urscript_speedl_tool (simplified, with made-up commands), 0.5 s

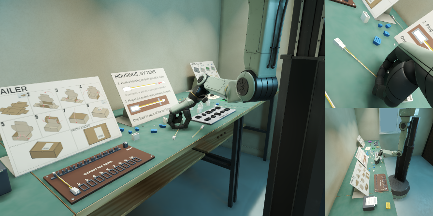R 75 381 985, -2 100 0, -99 -2 10, 0, tips 23 49 128, 25 64 129, 8 52 79, -14 50 70. Base. Camera 1157, 0 26 96, 100 2 0

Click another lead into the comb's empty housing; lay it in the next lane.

speedl(in_tool([0.021, 0.021, -0.133, 0.00, 0.00, -0.08]), a=5)
rq_move(255)
set_thumb([0.000, 0.000, 0.000])
set_index([0.000, 0.000, 0.000])
set_middle([0.000, 0.002, -0.002])
set_ring([0.000, 0.002, -0.003])
set_base([0.000, 0.000, 0.000])
